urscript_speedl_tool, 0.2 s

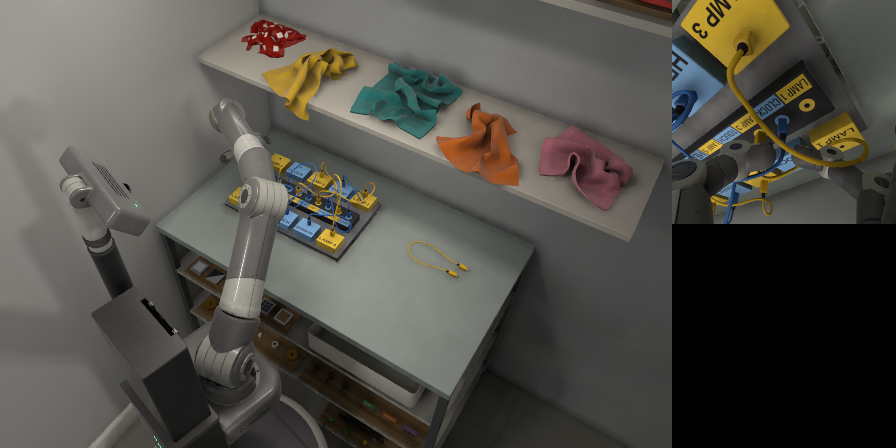R -213 1294 1401, 34 92 17, -29 -7 96, 14, tips 0 -20 158, 30 117 164, 0 17 160, -30 118 163. Base. Camera 1381, 0 74 67, 100 0 0

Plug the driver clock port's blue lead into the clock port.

speedl(in_tool([0.004, -0.037, -0.147, -0.16, 0.08, -0.32]), a=5)
rq_move(221)
set_thumb([0.000, 0.000, 0.000])
set_index([0.000, 0.019, -0.020])
set_middle([0.000, -0.006, -0.002])
set_ring([0.000, 0.010, -0.010])
set_base([0.000, 0.000, 0.00])
